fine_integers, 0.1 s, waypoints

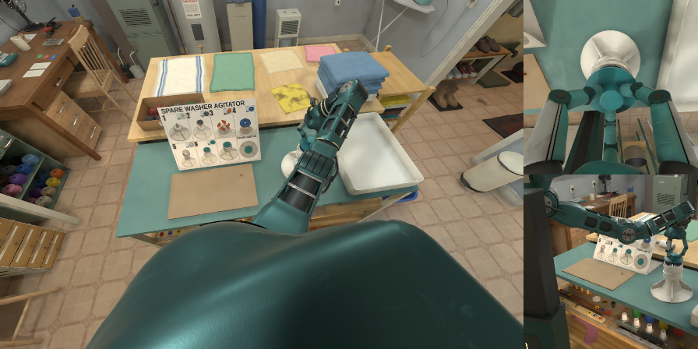R 407 -460 207, 0 -1 -100, -83 -56 1, 31, tips 0 -23 151, 21 12 152, -21 12 152. Camera 88 -34 767, 43 -26 -86, -51 -86 0
40700,-46002,20660,27691,-14640,9,3131,0,-2292,15113,2123,1226,15175,-2115,1221,15179

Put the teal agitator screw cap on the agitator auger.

40701,-46017,20032,27731,-14668,75,1652,0,-1145,14600,317,222,14269,-306,316,14275
